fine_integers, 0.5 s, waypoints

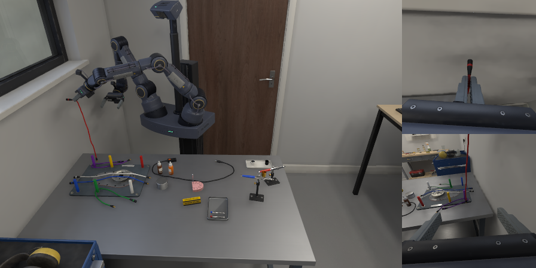R 237 -385 244, 90 30 -33, 32 -95 1, 110. L 524 -318 416, 25 -76 -60, -95 -31 0, 5. Base. Camera 1440 993 972, -76 -43 -49, -48 88 -3
23723,-38458,24373,-23954,-3992,-16983,11000,52362,-31790,41552,19610,-14265,9790,487,0,0,0

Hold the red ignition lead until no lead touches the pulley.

23742,-38471,24360,-23953,-4003,-16997,11000,52287,-31821,41645,19609,-14266,9789,5,4,-11,-2
